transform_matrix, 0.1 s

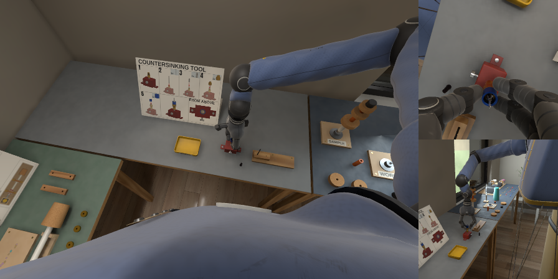R 529 -146 97, 0 0 -100, 100 7 0, 13, tips 0 -19 177, 15 15 177, -15 17 178. Camera 121 -11 916, 46 -3 -89, -7 -100 0
matrix: -0.068 0.998 -0.003 0.529 0.998 0.068 -0.005 -0.146 -0.005 -0.004 -1.000 0.097; gripper: 0.013; thumb: 0.000 -0.019 0.177; index: 0.015 0.015 0.177; middle: -0.015 0.017 0.178

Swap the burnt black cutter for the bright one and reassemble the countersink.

matrix: -0.070 0.998 -0.004 0.529 0.998 0.070 -0.003 -0.145 -0.003 -0.004 -1.000 0.097; gripper: 0.019; thumb: 0.000 -0.023 0.176; index: 0.015 0.020 0.176; middle: -0.015 0.020 0.177
